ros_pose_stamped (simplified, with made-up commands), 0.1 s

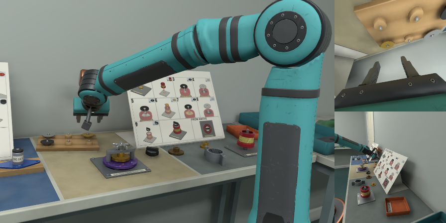R 711 277 86, 77 -8 -64, 10 99 0, 58. Camera -346 477 376, 88 -42 -22, -41 -91 10
pose: {position: {x: 0.7114, y: 0.2774, z: 0.0859}, orientation: {x: 0.046, y: 0.904, z: -0.024, w: 0.425}}
gripper: {position: 0.0582}

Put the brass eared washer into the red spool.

pose: {position: {x: 0.7117, y: 0.2790, z: 0.0745}, orientation: {x: 0.045, y: 0.905, z: -0.022, w: 0.422}}
